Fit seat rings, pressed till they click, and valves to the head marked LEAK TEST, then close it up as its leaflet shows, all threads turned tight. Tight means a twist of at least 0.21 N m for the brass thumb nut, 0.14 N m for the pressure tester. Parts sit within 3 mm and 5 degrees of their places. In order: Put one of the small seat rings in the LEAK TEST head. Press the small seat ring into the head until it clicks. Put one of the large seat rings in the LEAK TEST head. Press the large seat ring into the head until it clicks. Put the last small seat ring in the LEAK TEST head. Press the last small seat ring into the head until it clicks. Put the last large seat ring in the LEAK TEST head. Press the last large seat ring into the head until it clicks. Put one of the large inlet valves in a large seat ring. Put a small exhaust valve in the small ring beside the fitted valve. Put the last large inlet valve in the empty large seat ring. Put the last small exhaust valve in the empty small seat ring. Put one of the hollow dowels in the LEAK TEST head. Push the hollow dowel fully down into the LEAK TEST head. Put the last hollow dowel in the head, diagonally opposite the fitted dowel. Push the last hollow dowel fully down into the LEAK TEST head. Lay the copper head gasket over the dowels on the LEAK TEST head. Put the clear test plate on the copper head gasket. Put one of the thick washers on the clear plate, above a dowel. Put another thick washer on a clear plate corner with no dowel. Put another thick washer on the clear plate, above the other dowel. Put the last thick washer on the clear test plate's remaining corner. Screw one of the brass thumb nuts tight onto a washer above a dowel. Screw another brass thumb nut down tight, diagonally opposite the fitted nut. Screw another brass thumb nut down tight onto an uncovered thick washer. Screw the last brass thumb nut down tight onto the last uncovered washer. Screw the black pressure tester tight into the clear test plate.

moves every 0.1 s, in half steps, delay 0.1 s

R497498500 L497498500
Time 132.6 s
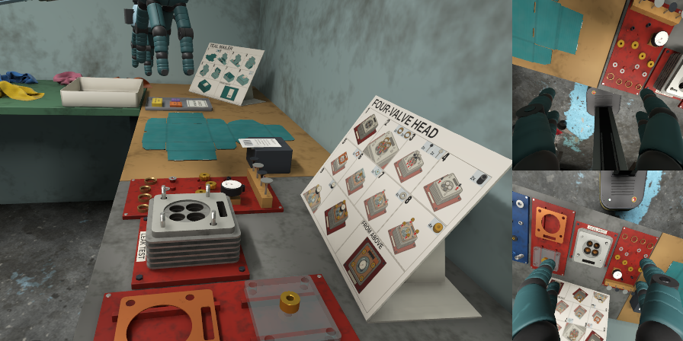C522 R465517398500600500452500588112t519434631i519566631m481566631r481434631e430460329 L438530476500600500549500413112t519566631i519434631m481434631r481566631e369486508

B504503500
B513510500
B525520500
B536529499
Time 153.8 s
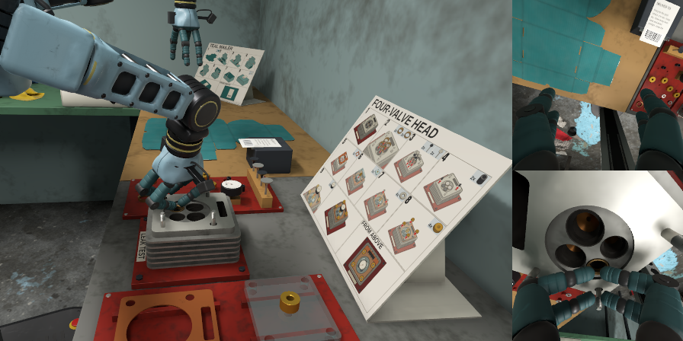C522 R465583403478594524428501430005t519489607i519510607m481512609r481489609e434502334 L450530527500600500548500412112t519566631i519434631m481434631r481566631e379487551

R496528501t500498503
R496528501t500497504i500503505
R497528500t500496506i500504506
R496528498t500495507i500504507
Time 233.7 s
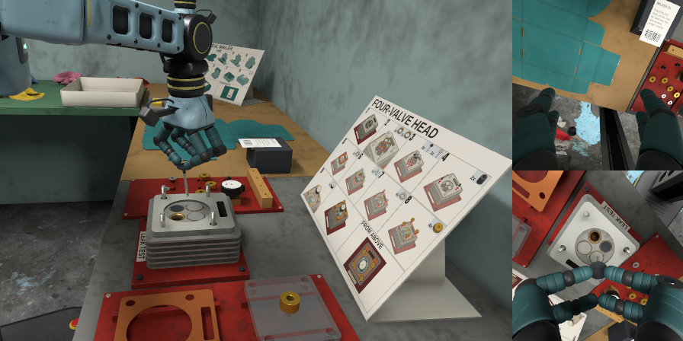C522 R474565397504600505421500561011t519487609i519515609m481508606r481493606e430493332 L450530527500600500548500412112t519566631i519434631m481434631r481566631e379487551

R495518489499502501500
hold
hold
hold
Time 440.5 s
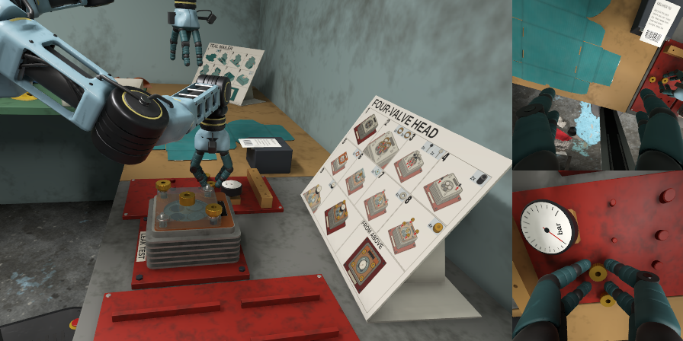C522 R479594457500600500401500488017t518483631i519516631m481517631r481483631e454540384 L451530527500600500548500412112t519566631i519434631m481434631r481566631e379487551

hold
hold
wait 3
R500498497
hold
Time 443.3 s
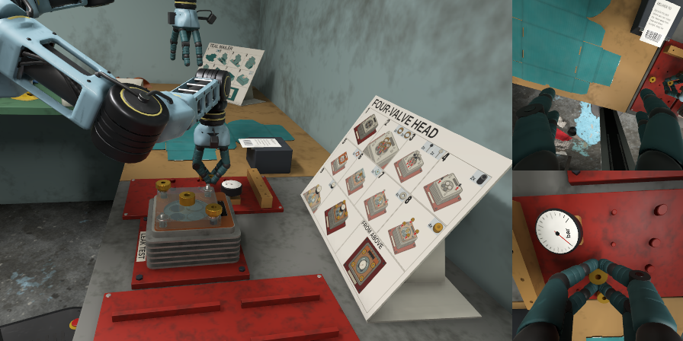C522 R478586452500600500404500471000t519494631i519508631m481507631r481494631e455537379 L451530527500600500548500412112t519566631i519434631m481434631r481566631e379487551

R482428398500382500500
R480438389499372501500
R481446388497370500500
R480452389497368500500
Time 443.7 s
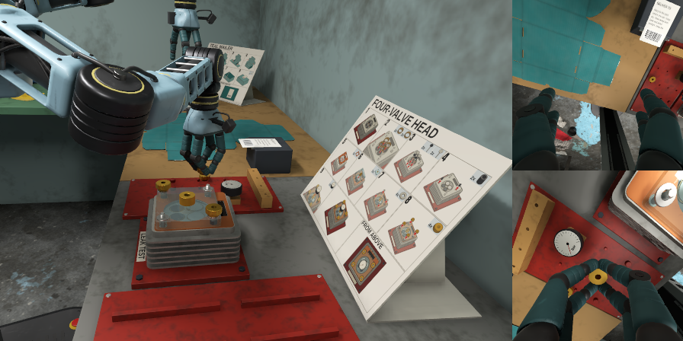C522 R475575434501600501447501415000t519494631i519508631m481507631r481494631e453526361 L451530527500600500548500412112t519566631i519434631m481434631r481566631e379487551

R480456389499370501500
R480460389499370501500
R480464389499370501500
R481470388499368501500
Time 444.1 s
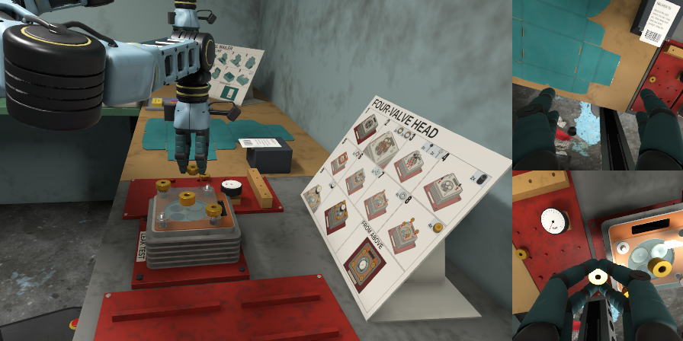C522 R472568416501600500520500402000t519494631i519508631m481507631r481494631e445513344 L451530527500600500548500412112t519566631i519434631m481434631r481566631e379487551

R480472389499368501500
R480478389499368501500
R480482389500370500500
R481492393499376501500
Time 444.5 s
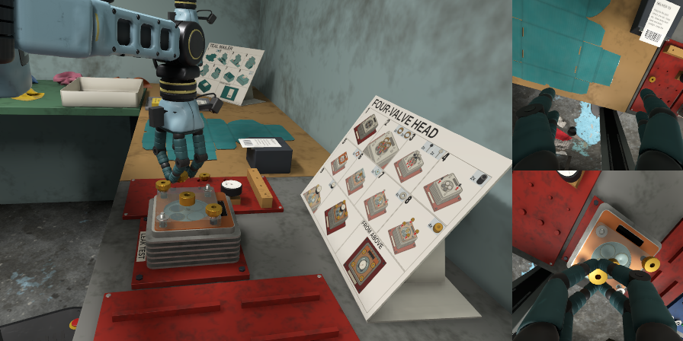C522 R469565397500600500583500444000t519494631i519508631m481507631r481494631e430496332 L451530527500600500548500412112t519566631i519434631m481434631r481566631e379487551

R481500402500384500500
R485516423497408500500e442454486
R489528445499434499500e466480494
R494524470499462501500e487496495
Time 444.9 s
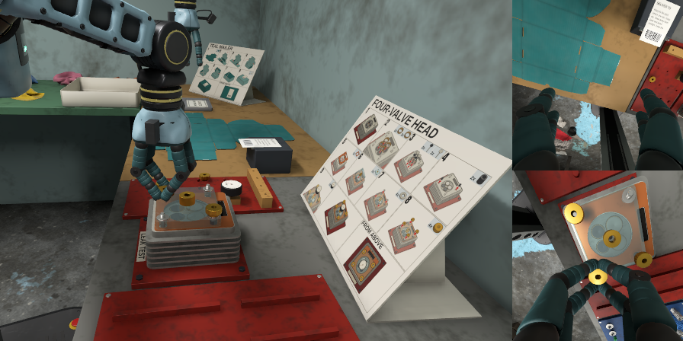C522 R467567382500600500600500499000t519494631i519508631m481507631r481494631e418486329 L450530527500600500548500412112t519566631i519434631m481434631r481566631e379487550

hold
R497502497
hold
R497498500499500499500
hold
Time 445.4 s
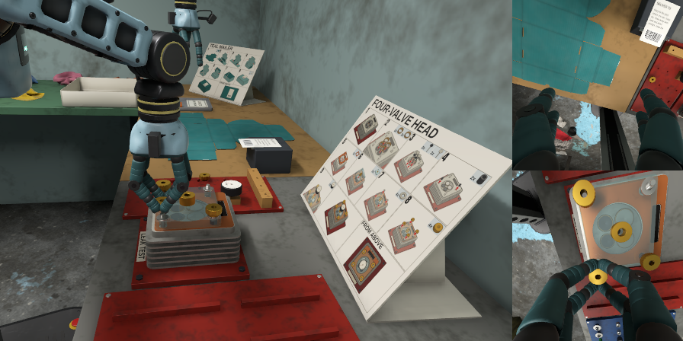C522 R467569381499600500600501507000t519494631i519508631m481507631r481494631e418485329 L451530527500600500548500412112t519566631i519434631m481434631r481566631e379487550

hold
R497504503500478500500
R496508504500454500500
R496512504500436500500
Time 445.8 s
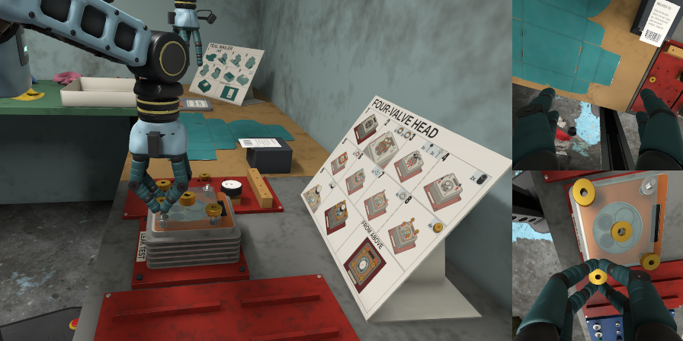C522 R467569381500600500599500513000t519494631i519508631m481507631r481494631e418485329 L451530527500600500548500412112t519566631i519434631m481434631r481566631e379487550

R496510501500434500500
R497510500501452499500
R497506500
R497504500
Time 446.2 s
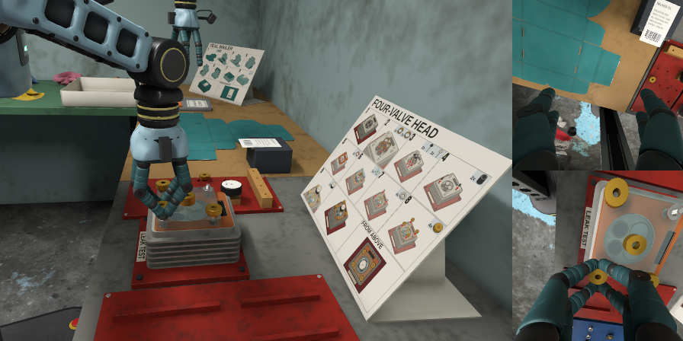C522 R466571381500600500589500545000t519494631i519508631m481507631r481494631e419486329 L451530527500600500548500412112t519566631i519434631m481434631r481566631e379487550

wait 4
R496500501
hold
R497500503
Rm500495498
hold
hold
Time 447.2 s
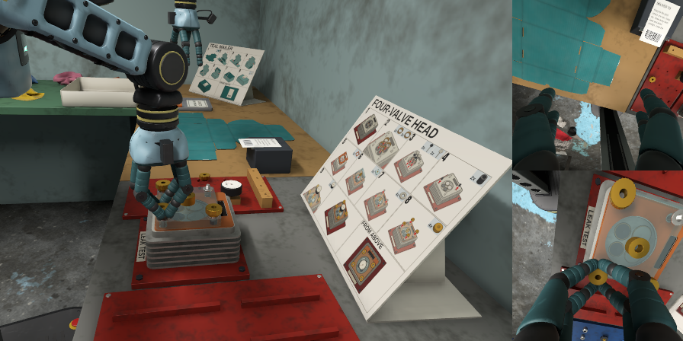C522 R466572381500600500589499546000t519494631i519508631m481507631r481494631e419486329 L451530527500600500548500412112t519566631i519434631m481434631r481566631e379487550

R496500501500514500500t500507497i500491496m500490495r500509496
R497500500500532500500t500510495i500486493m500485492r500514492
R497500500500570500500t500511495i500485493m500484492r500516492
R497500500500606500500m500484492
R497498500500632500500t500509496i500487494m500486493r500513494
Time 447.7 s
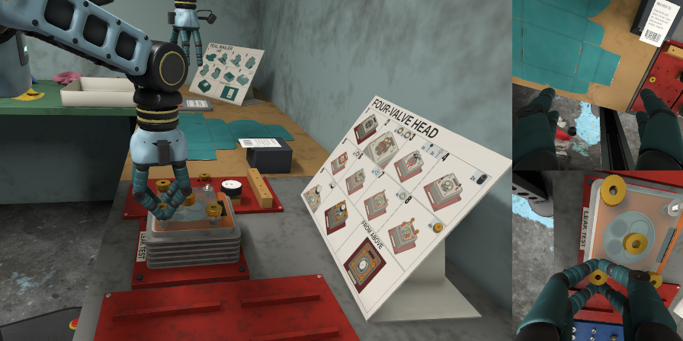C522 R466572381500600500597500523000t519495631i519507630m481506631r481495630e419485329 L451530527500600500548500412112t519566631i519434631m481434631r481566631e379487550

R499498501500642500500t500510495i500486493m500485492r500514493e500506497
R499498501500644500500i500485493m500484492
R497500500500644500500r500515492
R497500500500644500500
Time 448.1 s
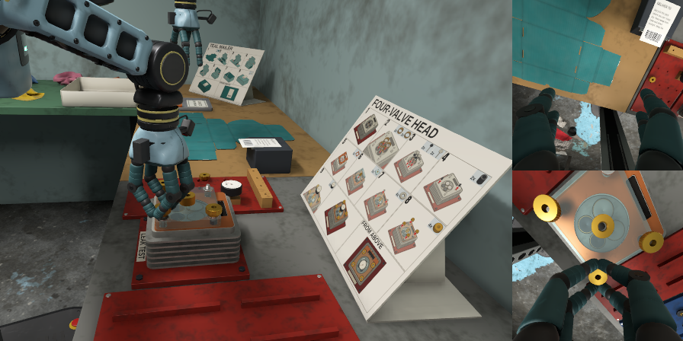C522 R466572381500600500583500445000t519495631i519507630m481506631r481495630e419486329 L451530527500600500548500412112t519566631i519434631m481434631r481566631e379487550

R497500500500644500500
R497498500500644500500
R497498500500644500500e501506499
R497498500500644500500
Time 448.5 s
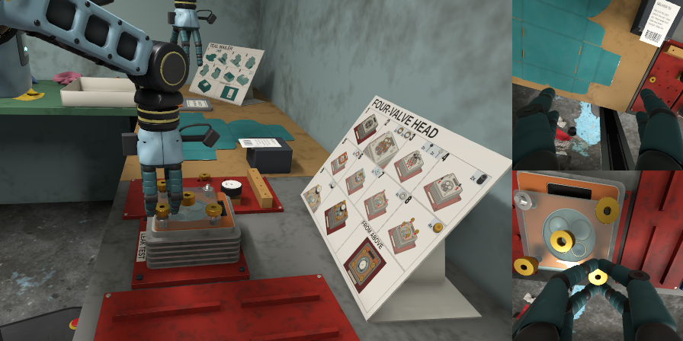C522 R466572381500600500513500401000t519495631i519507630m481506631r481495630e419486329 L451530527500600500548500412112t519566631i519434631m481434631r481566631e379487550

R497500500500644500500
R497500500500644500500
R497498500500644500500
R497498500500644500500
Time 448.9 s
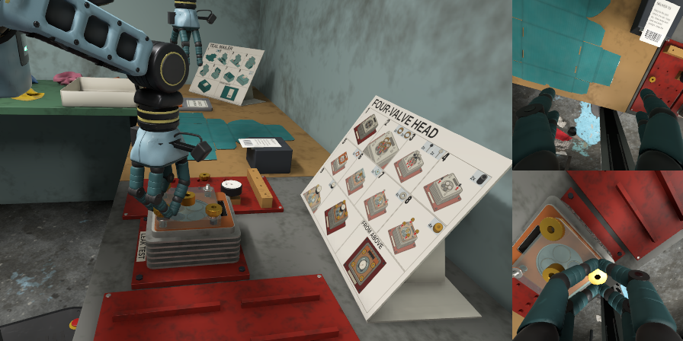C522 R466572381500600500434500424000t519495631i519506630m481504630r481497629e419486329 L451530527500600500548500412112t519566631i519434631m481434631r481566631e379487550

R497498500500644500500e501508499
R497498500500646500500
R497498500500646500500
R497500500500644500500
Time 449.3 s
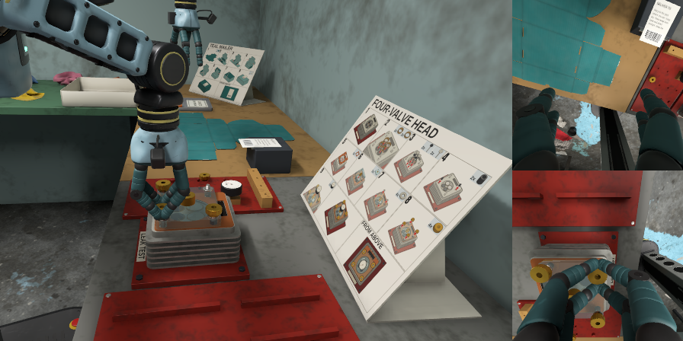C522 R467572381500600500400500500000t519495631i519506630m481504630r481497629e419486329 L451530527500600500548500412112t519566631i519434631m481434631r481566631e379487551

R497500500500644500500
R496498498500644500500
R494498500500644500500
R494498500500644500500e503508500
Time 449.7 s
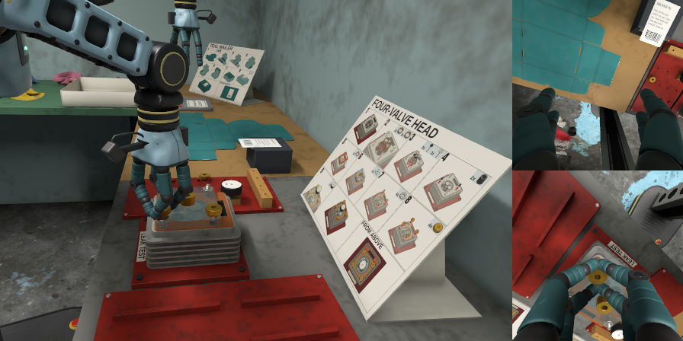C522 R467572381500600500434500575000t519495631i519506630m481504630r481497629e419486329 L451530527500600500548500412112t519566631i519434631m481434631r481566631e379487551

R496500501500644500500
R496498501500644500500
R496498501501636499500
R496498501501598499500
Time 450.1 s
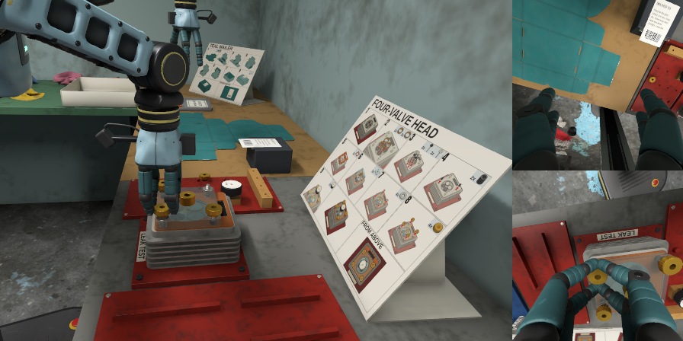C522 R467572381500600500512500599000t519495631i519507630m481504630r481497629e419486329 L451530527500600500548500412112t519566631i519434631m481434631r481566631e379487551

hold
hold
hold
R496498501500500500500
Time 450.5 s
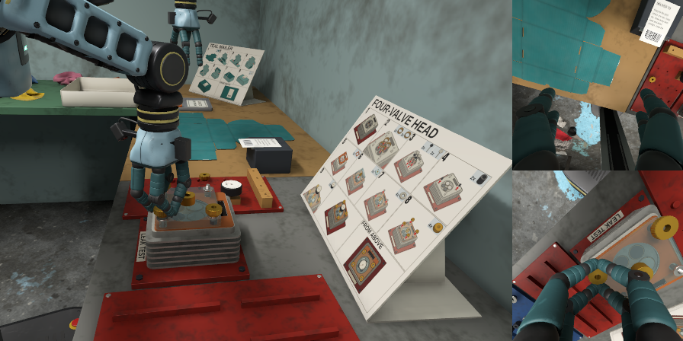C522 R467572381501600500544500590000t519495631i519507630m481504630r481497629e419486329 L451530527500600500548500412112t519566631i519434631m481434631r481566631e379487551

R496500501500498500500r500512494
R496500501500486500500t499505497i500490495m500492495r500506496
R496498501500466500500t499497499i500500499m500502499r500496500
R496498501500426500500t499490501i500509501m500510501r500489502
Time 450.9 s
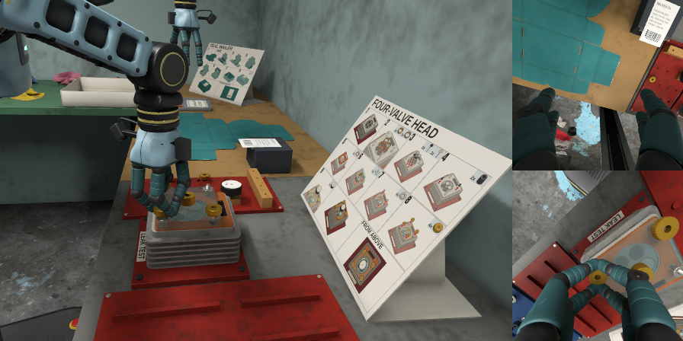C522 R467572381500600500538500593000t519496630i519505630m481503629r481497629e419486329 L451530527500600500548500412112t519566631i519434631m481434631r481566631e379487551

R496498501500388500500t499489501i500510501m500512502r500488502
R496498501500360500500t500489501i500510501m500512502r500488502e503508500
R496498501500350500500i500505500m500510501r500492501
R497498500500348500500t500499500i500501500m500504500r500498500
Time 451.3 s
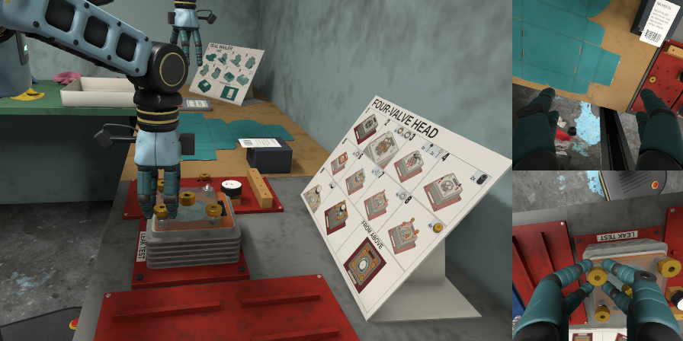C522 R466572381500600500467500594016t519484631i519515631m481516631r481484631e419486329 L450530527500600500548500412112t519566631i519434631m481434631r481566631e379487551

R497500500499348499500m500499500
R499500501499348499500t500502500r500502500
R499498501499348499500
R499498501500348500500
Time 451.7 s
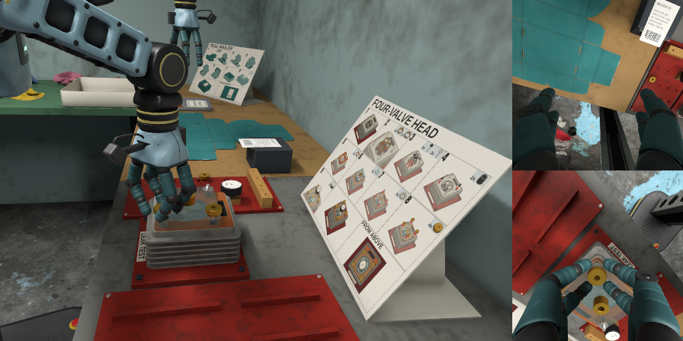C522 R466572381500600500406500533014t519485631i519515631m481515631r481485631e419486329 L451530527500600500548500412112t519566631i519434631m481434631r481566631e379487550

R497498500500350500500e499504499
R497498500500350500500
R497498500499348499500
R497498500499348499500
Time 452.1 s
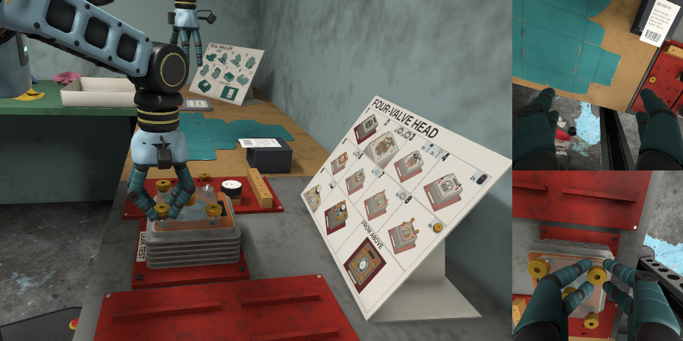C522 R466572381500600500415500448013t519485631i519515631m481515631r481485631e419486329 L451530527500600500548500412112t519566631i519434631m481434631r481566631e379488550

R497498500500348500500
R497498500500348500500
R497498500500348500500e501506499
R497498500500348500500
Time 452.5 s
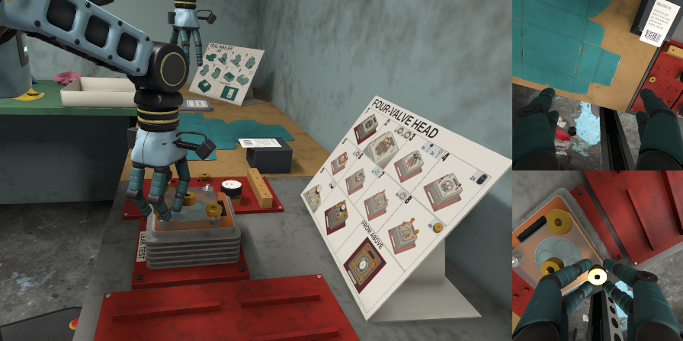C522 R466572381500600500488500401013t519485631i519515631m481515631r481485631e419486329 L451530527500600500548500412112t519566631i519434631m481434631r481566631e379487550

R497498500500348500500
R499500501500348500500
R499498501500350500500
R499498501500350500500
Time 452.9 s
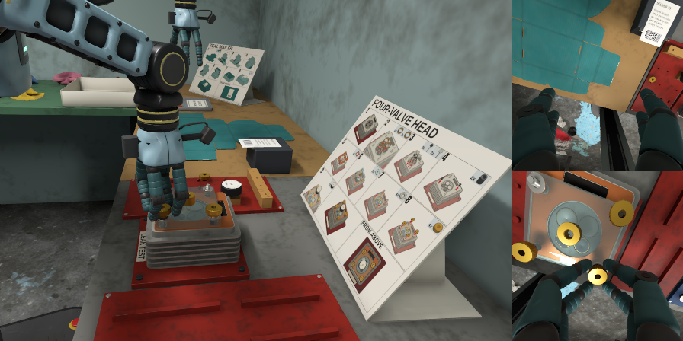C522 R466572381500600500570500429013t519485631i519515631m481515631r481485631e419486329 L451530527500600500548500412112t519566631i519434631m481434631r481566631e379487550

R497498500500348500500e499504499
R497500500500348500500
R497500500500348500500
R497498500500348500500
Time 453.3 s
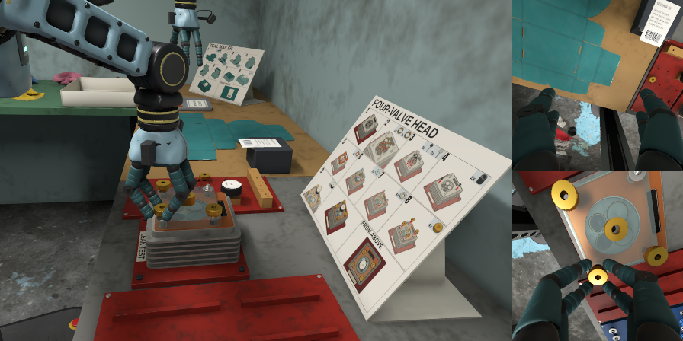C522 R466572381500600500600500510013t519485631i519515631m481515631r481485631e419486329 L451530527500600500548500412112t519566631i519434631m481434631r481566631e379487550

R497498500500356500500
R496498501500398500500
R497498503500446500500
hold
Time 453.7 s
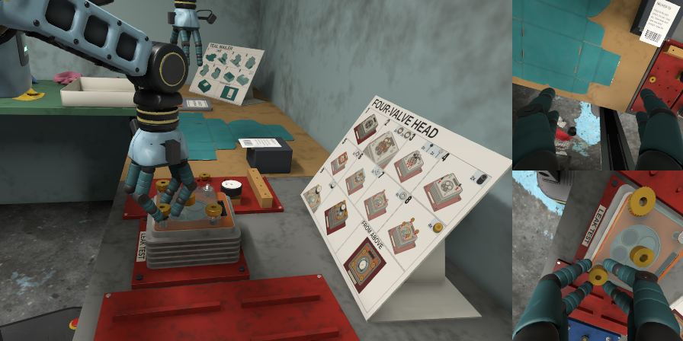C522 R466572381500600500572500569013t519485631i519515631m481515631r481485631e419485329 L451530527500600500548500412112t519566631i519434631m481434631r481566631e379487550

hold
hold
R497498500500514500500t500504500i500496500m500495500r500505500
R497498500500534500500
R497498500500574500500t500504500i500496500m500495500r500505500
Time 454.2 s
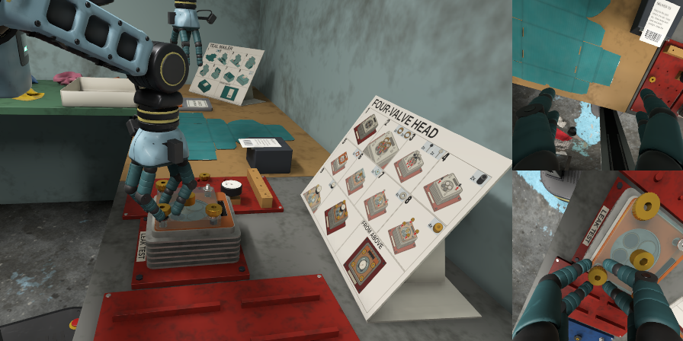C522 R466572381500600500574500567011t519487631i519513631m481513631r481487631e419486329 L451530527500600500548500412112t519566631i519434631m481434631r481566631e379487550

R497500500500612500500t500505500i500496500r500505500e500506497
R497500500500638500500i500496500m500500499r500505500
R497500500500650500500t500505500i500496500m500501500r500505500
R497498500500652500500t500505500i500496500
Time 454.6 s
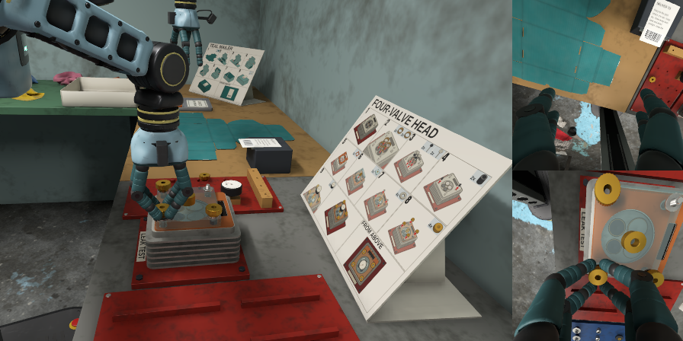C522 R466572381500600500600500510001t519492631i519509631m481510631r481493631e419486329 L451530527500600500548500412112t519566631i519434631m481434631r481566631e379487550

R497498500500652500500t500499500i500495500
R497500500500652500500t500503498i500494498m500494498r500506497
R497500500500652500500t500507496i500489494m500487495r500512494e503508500
R497500500500652500500t500511494i500485491m500483492r500516491
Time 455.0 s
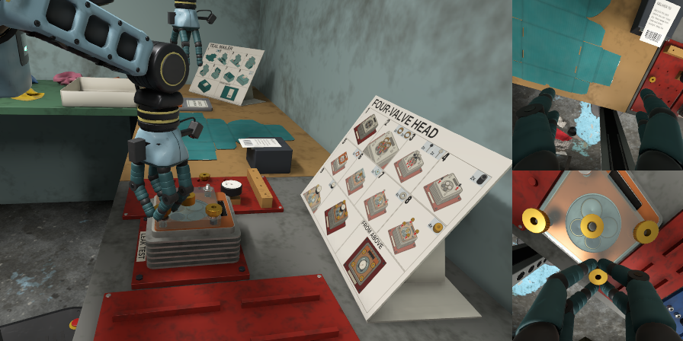C522 R466572381500600500570500428000t519492631i519507631m481510631r481495631e419486329 L451530527500600500548500413112t519566631i519434631m481434631r481566631e379487550

R497498500499652499500t500510495i500486492r500515492
R497498500499652499500t500510496i500486493
R497498500499652499500
R497498500500652500500
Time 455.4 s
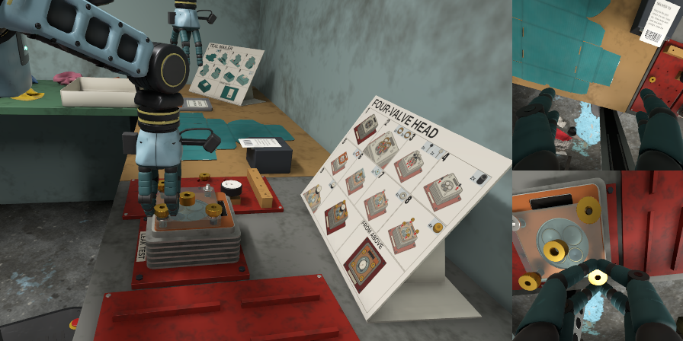C522 R467572381500600500488500401000t519494630i519505630m481508630r481496630e419486329 L451530527500600500548500412112t519566631i519434631m481434631r481566631e379487551

R497498500500652500500e501508499
R496498501500652500500
R496498501500652500500
R496498501500652500500
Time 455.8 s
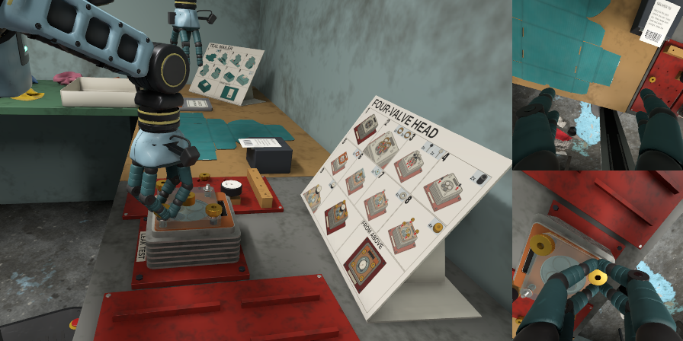C522 R467572381500600500415500448000t519494630i519506630m481508630r481496630e419486329 L451530527500600500548500412112t519566631i519434631m481434631r481566631e379487551

R496498501500652500500
R496498501500652500500
R496498501500652500500r500515492
R496498501500652500500e501508499
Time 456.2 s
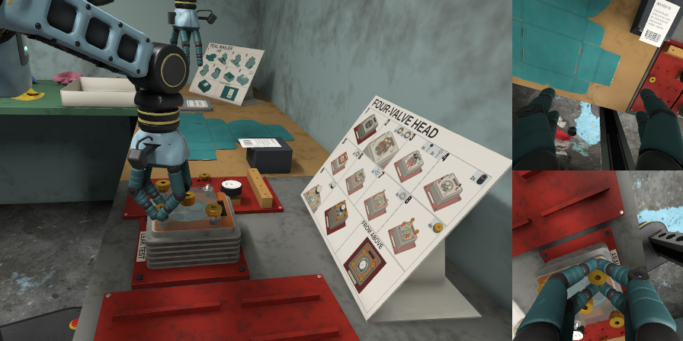C522 R467572381500600500406500534000t519494630i519506630m481508630r481496630e419486329 L451530527500600500548500412112t519566631i519434631m481434631r481566631e379487551

R496498501500652500500
R496498501500650500500
R496498501500650500500
R496498501500652500500
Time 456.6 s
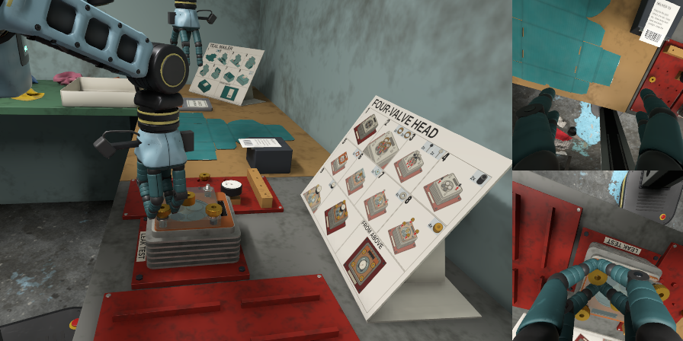C522 R467572381500600500467500594000t519494630i519506630m481508630r481496630e419487329 L451530527500600500548500412112t519566631i519434631m481434631r481566631e379487551

R496498501500644500500
R496498501501604499500
hold
hold
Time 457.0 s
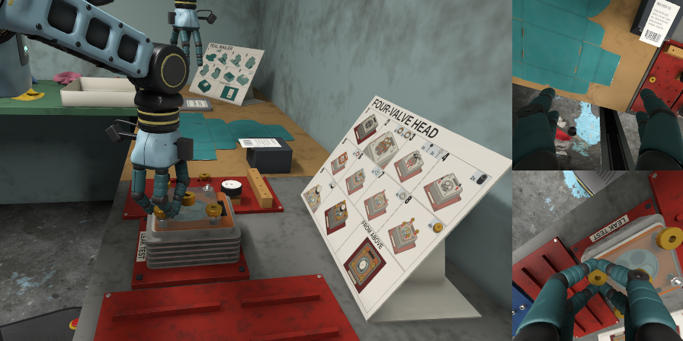C522 R466572381500600500541500591000t519494630i519506630m481508630r481497630e419486329 L451530527500600500548500412112t519566631i519434631m481434631r481566631e379487551

hold
R496498501500500500500
hold
R496498501500498500500r500514492
R496498501500486500500t499505497i500491495m500490495r500508495
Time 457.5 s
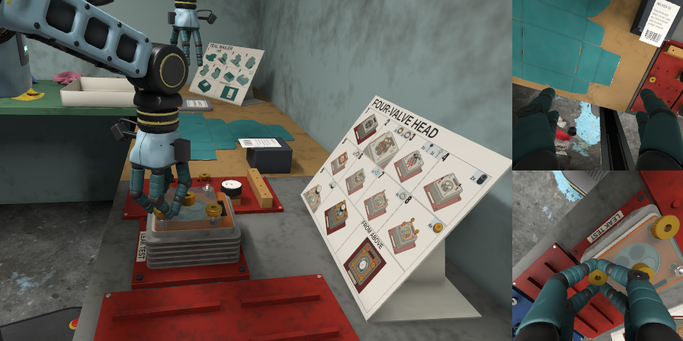C522 R466573381500600500544500590000t519494630i519506630m481508630r481497630e419486329 L451530527500600500548500412112t519566631i519434631m481434631r481566631e379487551

R496498501500466500500t499497499i500501499m500499499r500498499
R496498501500426500500t499492501i500508501m500506501r500490501
R496496501500386500500t500492501i500508501m500507501r500489501e503510500
R497496500500360500500i500508501m500507501r500490501
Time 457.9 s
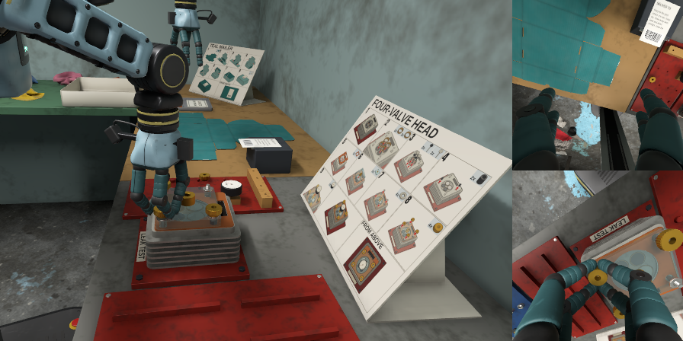C522 R466572381500600500511500599006t518488631i519511631m481511631r481490631e419486329 L451530527500600500548500412112t519566631i519434631m481434631r481566631e379487551

R499498501500350500500i500504501m500505501r500492501
R497500500499348499500m500502500r500498500
R499500501499348499500
R497498500499348499500m500499500r500502500
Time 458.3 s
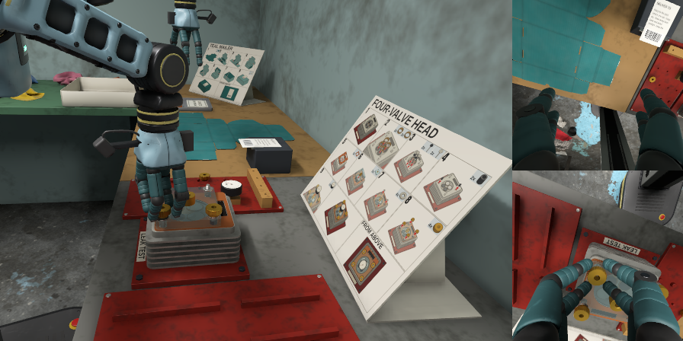C522 R466572381500600500430500571013t519486631i519515632m481515631r481484631e419486329 L451530527500600500548500412112t519566631i519434631m481434631r481566631e379487550

R497498500500348500500
R497498500500348500500e499502499
R499498501500348500500
R499498501500348500500
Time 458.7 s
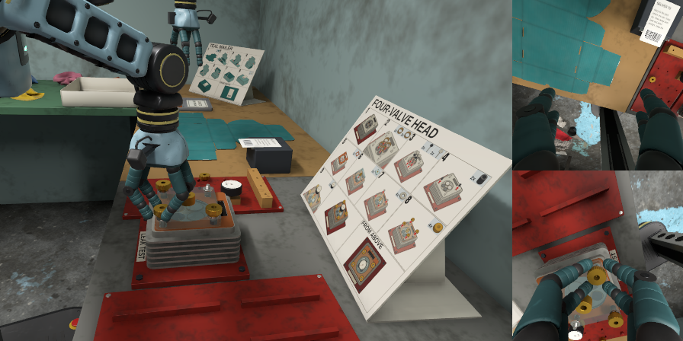C522 R466572381500600500401500489013t519486631i519515632m481514631r481485631e419486329 L451530527500600500548500412112t519566631i519434631m481434631r481566631e379487550

R499498501500348500500
R497498500500348500500
R497498500501348499500e499504499
R497498500501348499500
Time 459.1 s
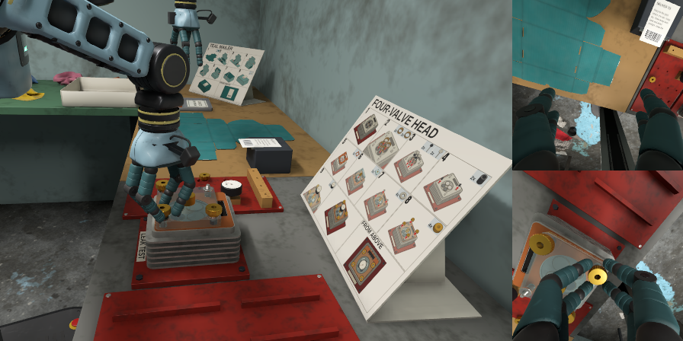C522 R466572381500600500446500416013t519486631i519515632m481514631r481485631e419486329 L451530527500600500548500412112t519566631i519434631m481434631r481566631e379487550

R497498500500350497500
R497498500499350499500
R497498500499348499500
R497500500500348500500
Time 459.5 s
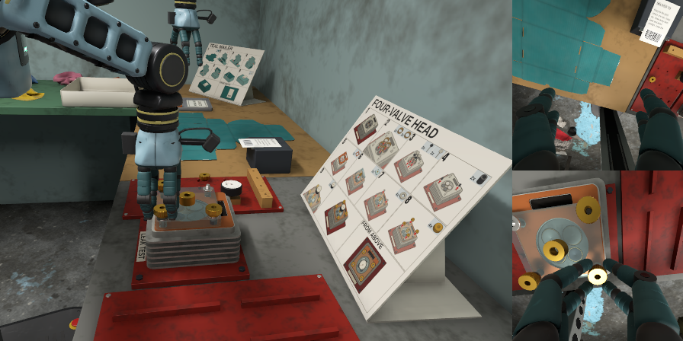C522 R466572381500600500532500405013t519486631i519515632m481514631r481485631e419486329 L451530527500600500548500412112t519566631i519434631m481434631r481566631e379487550

R497500500500348500500
R497498500500348500500e503508500
R499498501500348500500
R499498501500348500500
